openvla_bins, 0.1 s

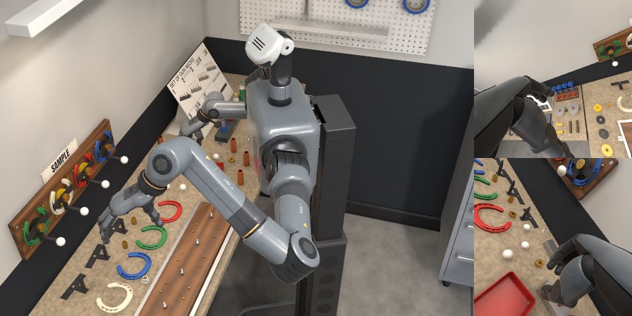R -184 -45 2173, 0 75 67, -98 14 -15, 28, tips 17 25 123, 25 69 124, 6 69 125, -13 40 66. L -239 155 1238, 3 78 63, 99 -11 9, 96, tips 17 13 122, 29 -106 123, 6 -107 125, -18 -107 121. Base. Camera 2318, -3 -78 -63

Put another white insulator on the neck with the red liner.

122 139 115 128 119 121 73 128 128 128 128 128 128 128 128 128 128 128 128 128 128 128 128 128 128 255 128 128 128 128 128 128 128 128 128 128 128 128 128 128 128
